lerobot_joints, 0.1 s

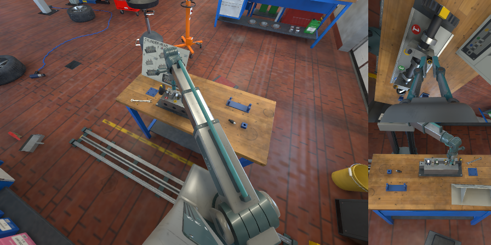R joints -48 97 149 149 0 -97 106, 555 558 161, 0 0 -100, 85 53 0, 12. Torso joints 654. Base. Head 27 60. Camera 14 201 777, 45 23 -87, 46 -89 0
{"j1.pos": -47.7, "j2.pos": 97.2, "j3.pos": 149.4, "j4.pos": 149.4, "j5.pos": 0.3, "j6.pos": -97.2, "j7.pos": 105.7, "grip.pos": 13, "t1.pos": 654.1, "forward.pos": 0.0, "left.pos": 0.0, "turn_left.pos": 0.0, "pan.pos": 27.2, "tilt.pos": 59.9}

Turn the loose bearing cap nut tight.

{"j1.pos": -47.7, "j2.pos": 97.2, "j3.pos": 149.3, "j4.pos": 149.3, "j5.pos": -0.1, "j6.pos": -97.3, "j7.pos": 140.1, "grip.pos": 7, "t1.pos": 654.1, "forward.pos": 0.0, "left.pos": 0.1, "turn_left.pos": 0.0, "pan.pos": 27.1, "tilt.pos": 59.9}
